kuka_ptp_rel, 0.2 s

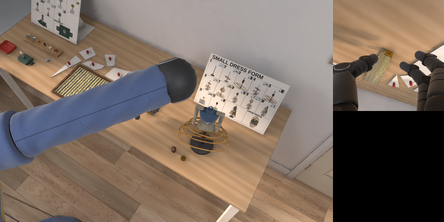R joints 0 98 -48 111 -33 -24 39, 439 -781 847, 21 -24 -95, 48 87 -12, 68, tips 0 -36 176, 15 71 178, -15 39 178. Torso joints 856. Base. Camera -327 -639 2087, 50 -17 -85, -32 -95 0

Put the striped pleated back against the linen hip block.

GRIP(59.1)
SET_index({index_x 0.0, index_y -21.0, index_z 1.0})
